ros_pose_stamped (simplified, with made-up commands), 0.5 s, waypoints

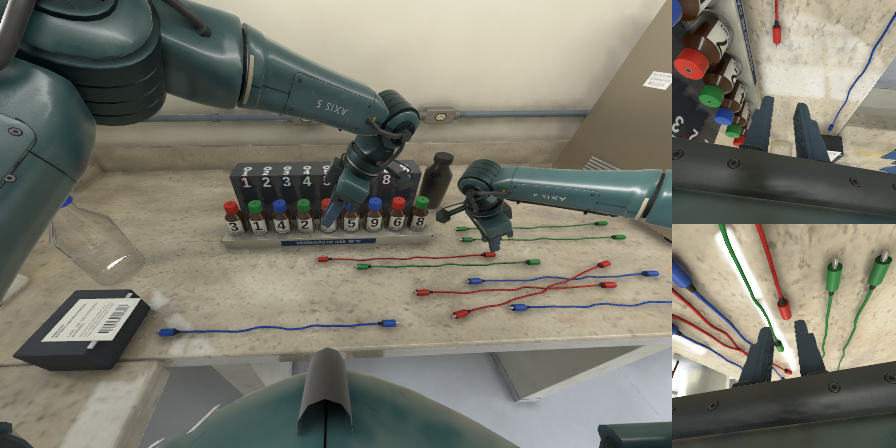R 492 -402 58, 0 -51 -86, 100 1 -1, 23. L 464 0 176, 8 44 -89, -98 18 0, 23. Base. Camera 113 -3 462, 75 -2 -66, -3 -100 0
right_pose: {position: {x: 0.4917, y: -0.4020, z: 0.0577}, orientation: {x: 0.679, y: 0.686, z: -0.187, w: 0.185}}
right_gripper: {position: 0.0233}
left_pose: {position: {x: 0.4644, y: -0.0003, z: 0.1761}, orientation: {x: -0.622, y: 0.749, z: 0.148, w: 0.176}}
left_gripper: {position: 0.0226}
base: {forward: 0.0000, left: 0.0000, turn_left: 0.000}

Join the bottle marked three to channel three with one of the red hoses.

right_pose: {position: {x: 0.4928, y: -0.4044, z: 0.0456}, orientation: {x: 0.679, y: 0.686, z: -0.187, w: 0.185}}
left_pose: {position: {x: 0.4886, y: 0.0008, z: 0.0458}, orientation: {x: -0.689, y: 0.678, z: 0.164, w: 0.197}}
base: {forward: -0.0002, left: 0.0000, turn_left: 0.000}
